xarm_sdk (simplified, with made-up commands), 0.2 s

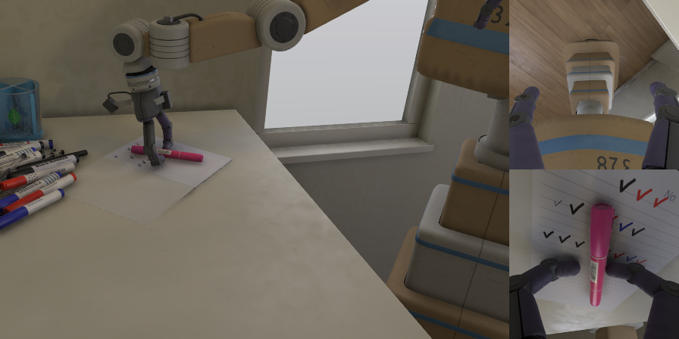R 351 -606 2, -8 25 -97, -95 -31 0, 26, tips 0 -23 128, 0 20 128. L 282 -34 344, 0 0 -100, 0 -100 0, 126, tips 0 75 146, 0 -74 147. Camera 1169 -72 482, -82 -35 -45, -42 90 9
right.set_servo_cartesian([351.3, -606.1, 2.1, -180.0, 15.2, -72.0])
right.set_gripper_position(174)
right.move_thumb(0.0, -22.8, 128.4)
right.move_index(0.0, 19.6, 127.9)
left.set_servo_cartesian([282.1, -33.8, 343.6, -179.9, 0.1, 0.0])
left.set_gripper_position(850)
left.move_thumb(0.0, 74.6, 146.0)
left.move_index(0.0, -74.1, 146.5)

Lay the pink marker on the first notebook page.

right.set_servo_cartesian([351.1, -605.6, 7.7, -180.0, 15.2, -72.0])
right.set_gripper_position(239)
right.move_thumb(0.0, -26.6, 130.2)
right.move_index(0.0, 25.8, 130.8)
left.set_servo_cartesian([282.2, -33.9, 343.5, -179.9, 0.2, 0.0])
